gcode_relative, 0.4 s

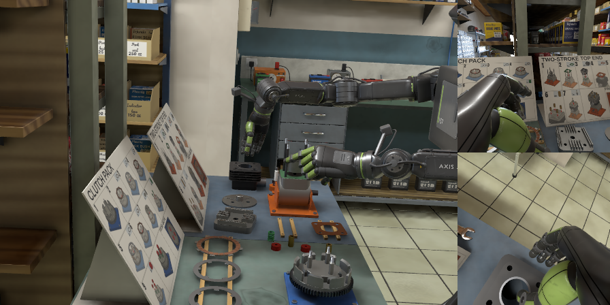R 672 -219 113, 20 34 -92, 7 -94 -34, 50, tips 14 14 124, 21 79 125, 4 80 125, -12 80 122, -27 82 109. L 540 305 214, 47 -63 -62, -86 -16 -48, 67, tips 15 9 124, 15 -103 125, 6 -43 74, -10 -40 66, -21 -39 60. Base. Camera 733 1591 611, 0 -96 -27, -100 -1 5

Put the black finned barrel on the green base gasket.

T1 G91 G1 X-0.4 Y-0.4 Z-36.1 A-0.1 B0.5 C0.0 S50.4
T2 G91 G1 X0.0 Y0.0 Z0.0 A0.0 B0.0 C0.0 S67.0
